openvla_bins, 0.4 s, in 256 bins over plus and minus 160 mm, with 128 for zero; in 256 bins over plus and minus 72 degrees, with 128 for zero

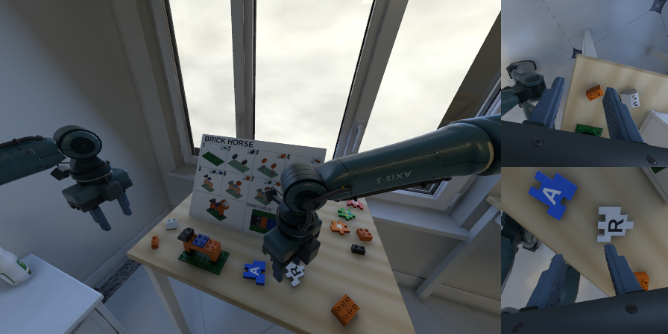R 79 212 357, 0 87 49, 79 -30 54, 46. L -351 134 438, 0 88 47, 33 -44 83, 46. Base. Camera 448, 0 -88 -48

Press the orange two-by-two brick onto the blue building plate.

210 115 163 128 153 142 106 128 128 128 128 128 128 106 128 128 128
